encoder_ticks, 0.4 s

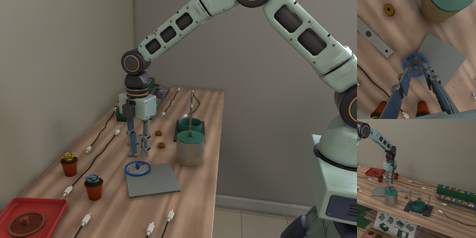R joints 3 44 3 85 -2 51 -75, 594 -8 927, -1 1 -100, -97 26 1, 34. Torso joints 394. Base. Camera 267 733 1391, 24 -88 -40, -96 -28 3
2080,2551,2079,3020,2027,2626,1200,34,394,0,0,2048

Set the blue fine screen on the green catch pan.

2079,2599,2079,3013,2024,2586,1203,34,394,0,0,2048
